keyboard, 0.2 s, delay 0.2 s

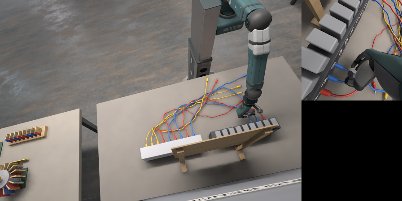R 427 1125 380, 61 77 -17, -79 61 -3, 6, tips 18 32 106, 18 62 108, 6 43 74. Base. Camera 2004, -17 89 43, 98 18 0

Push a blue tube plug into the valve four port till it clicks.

> d7 r9 w23 k2 q8 j1 x1
